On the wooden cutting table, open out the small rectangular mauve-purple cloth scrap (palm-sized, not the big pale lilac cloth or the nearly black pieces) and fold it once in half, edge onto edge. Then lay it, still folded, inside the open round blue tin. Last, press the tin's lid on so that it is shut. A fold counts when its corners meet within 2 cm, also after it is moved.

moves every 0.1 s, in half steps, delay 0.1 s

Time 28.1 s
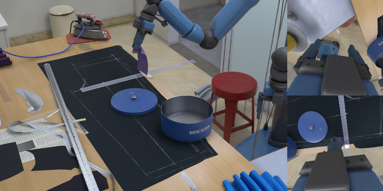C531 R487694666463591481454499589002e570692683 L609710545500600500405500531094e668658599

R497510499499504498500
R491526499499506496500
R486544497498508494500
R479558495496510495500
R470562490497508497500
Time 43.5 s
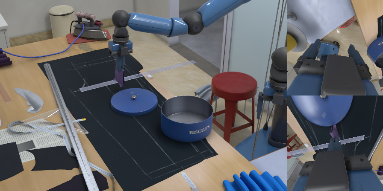C531 R471711650492600497409492459002e551669670 L609710545500600500405500531094e668658599

R557454437491526505500
R565466430487528511500
R570474426484530515500
R571478423482530513500
R570476424480528514500
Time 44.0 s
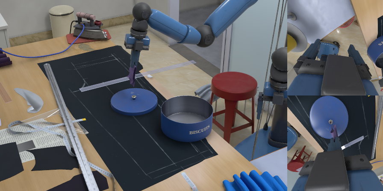C531 R487700632481598490403479484002e562681664 L609710545500600500405500531094e668658599

R570476424479528512500
R570478424478528509500
R569482422477528502500
R569484422478530498500
R569488422480532493500
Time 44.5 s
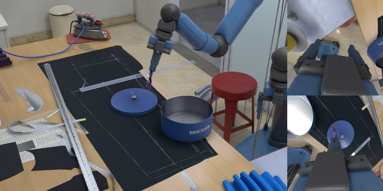C531 R507694610468592477406471516002e576690658 L609710545500600500405500531094e668658599

R569492422480532488500
R569496422480532486500
R569500422479534484500
R565502428482532481500
R557504435487528482500
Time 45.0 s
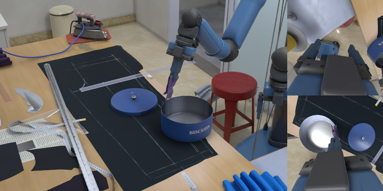C531 R524692591470591471413486546002e585692649 L609710545500600500405500531094e668658599

R542502452492522484500
R525500471494514490500
R511500489
R504500499
hold
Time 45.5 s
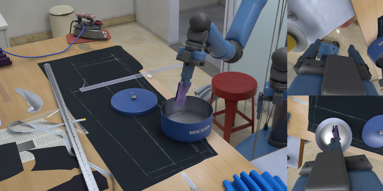C531 R534693579475592468421500561002e588691644 L609710545500600500405500531094e668658599

hold
hold
hold
R499512503503500497500
R497526503508500493500
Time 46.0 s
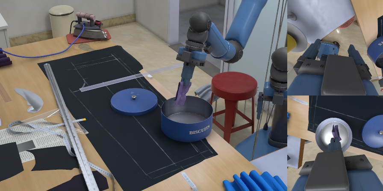C531 R534693579476592469421500561002e588691644 L609710545500600500405500531094e668658599

R496544501515500490500
R496558501518500487500
R497564503521500483500
R497564503523500483500
R504564499524500480500
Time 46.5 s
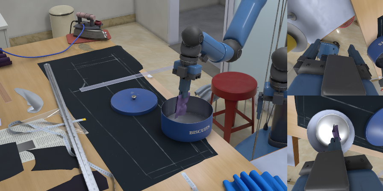C531 R533708580488598485421500561002e586689643 L609710545500600500405500531094e668658599

R512562491524500480500
R520554484517500487500
R525546482507502495500
R529542480
R529538480
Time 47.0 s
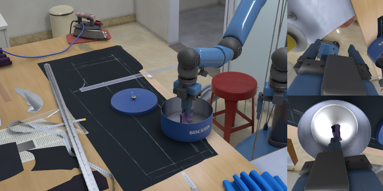C531 R537723577500600500421500561002e585684637 L609710544500600500405500531094e668658599

R526534479
R524532480
R523526483
R518520487500498500530
R509510495
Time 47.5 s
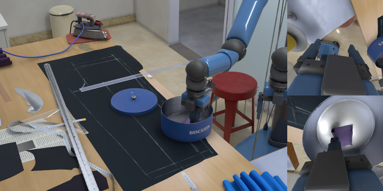C531 R544733571500600500421500561002e589686636 L609710545500600500405500531094e668658599

hold
hold
hold
hold
hold
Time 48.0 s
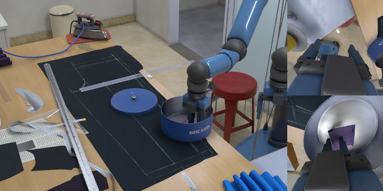C531 R545734571500600500421500561028e590686636 L609710545500600500405500531094e668658599

hold
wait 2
R500486500
R498468501498500501500
R492444507493500505500
R482426515488502509500
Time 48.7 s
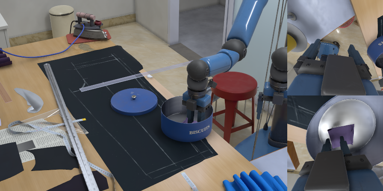C531 R545731571500600500421500561032e590685636 L609710545500600500405500531094e668658599

R470422527480502516500
R457428538476500520500
R442438550478500521500
R430452559484500519505
R422474566494500513500
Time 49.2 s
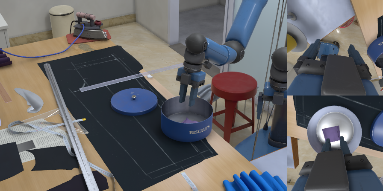C531 R537712578487598483421500562032e589691644 L609710545500600500405500531094e668658599

R419492567500502506507
R418504570503506503500
R420512571503510503500
R420518571501518502500
R421526569500526500500
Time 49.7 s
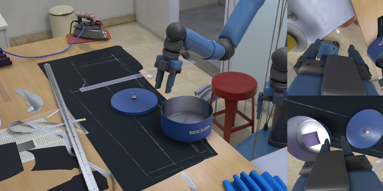C531 R515708596478595480423495564039e581691653 L609710545500600500405500531094e668658599

R423534568497532499500
R424538565495536498500
R429538561495536498500
R438534556497532497500
R456524541497524499500
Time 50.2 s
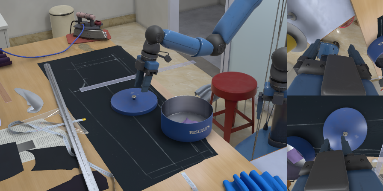C531 R493717615474595485444498583039e573689660 L609710545500600500405500531094e668658599

R473514523498516501500
R489506511
hold
R500498500
R500498500
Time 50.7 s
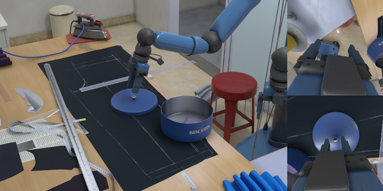C531 R484722623473596487458500591039e570688663 L609710545500600500405500531094e668658599

hold
hold
R502510499
R501522497500500500497
R501532497
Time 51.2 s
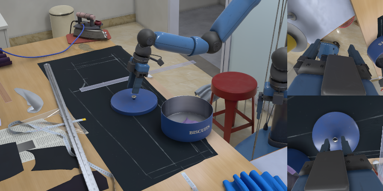C531 R484723623473595488458500591039e570688663 L609710545500600500405500531094e668658599

R501536497
R501532497
R501524497
R502514499
hold
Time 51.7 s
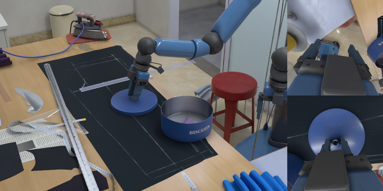C531 R484732622473596488458500591036e571689663 L609710545500600500405500531094e668658599

hold
R500498500500500500464
hold
hold
hold
hold
